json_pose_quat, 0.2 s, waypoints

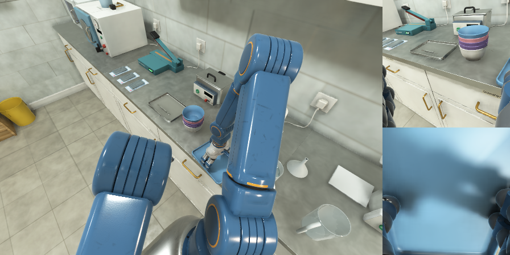R 262 -418 27, 0 -1 -100, 12 99 -1, 97, tips 0 -60 117, 16 60 118, -15 60 118. L 384 -171 165, 57 -81 -12, -82 -56 -10, 115, tips 0 72 116, 15 -71 117, -15 -71 117. Camera 37 -53 720, 48 -44 -76, -68 -73 0
{"right": {"position": [0.262, -0.418, 0.027], "rotation": [0.001, 0.062, 0.998, -0.004], "gripper": 0.097, "thumb": [0.000, -0.060, 0.117], "index": [0.016, 0.060, 0.118], "middle": [-0.015, 0.060, 0.118]}, "left": {"position": [0.384, -0.171, 0.165], "rotation": [0.276, 0.646, -0.380, 0.601], "gripper": 0.115, "thumb": [0.000, 0.072, 0.116], "index": [0.015, -0.071, 0.117], "middle": [-0.015, -0.071, 0.117]}}

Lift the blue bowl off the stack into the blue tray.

{"right": {"position": [0.265, -0.422, 0.027], "rotation": [0.001, 0.122, 0.992, -0.004], "gripper": 0.110, "thumb": [0.000, -0.068, 0.114], "index": [0.016, 0.065, 0.117], "middle": [-0.015, 0.066, 0.116]}, "left": {"position": [0.385, -0.171, 0.165]}}
